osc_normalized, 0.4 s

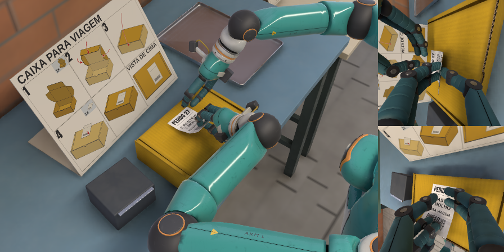R 590 -30 136, 29 48 -83, 12 -88 -47, 12, tips 0 -15 146, 12 14 147, -12 14 147. L 520 -5 121, 72 -22 -66, -67 2 -74, 0, tips 0 6 144, 12 -6 146, -12 -7 146. Base. Camera 130 600 1013, 37 -50 -78, -80 -59 0

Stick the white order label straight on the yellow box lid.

[0.030, 0.157, -0.135, 0.010, -0.009, -0.014, 0.82, 0.000, 0.000, 0.000, 0.000, 0.000, 0.000, 0.000, 0.000, 0.000, -0.012, 0.001, -0.034, -0.001, 0.001, 0.007, 1.00, 0.000, 0.000, 0.000, 0.000, 0.000, 0.000, 0.000, 0.000, 0.000, 0.000, 0.000, 0.000]
